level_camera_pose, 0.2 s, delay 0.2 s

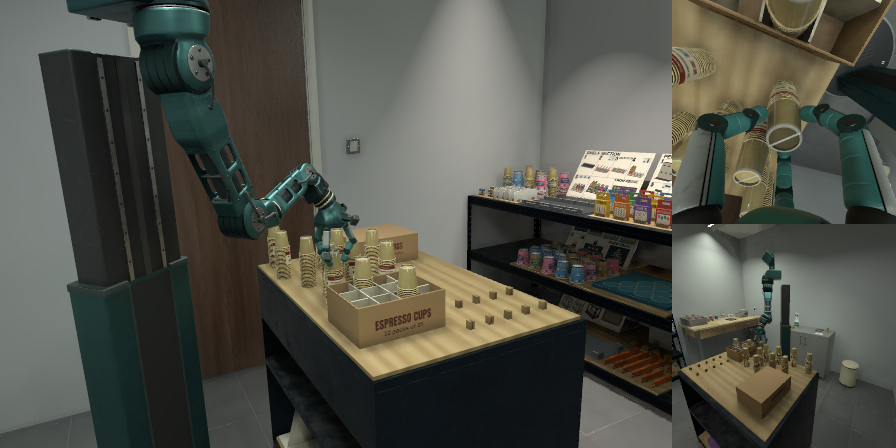R -28 381 1280, 0 100 0, -97 0 -25, 43, tips 0 -30 152, 26 15 152, -26 15 152. Base. Camera 534, -1 22 98, 100 5 0
R493595570500600500403500475043t500500500i500500500m500500500 B500500500

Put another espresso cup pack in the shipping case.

R493595570500600500403500475023t500513497i487492495m513493496
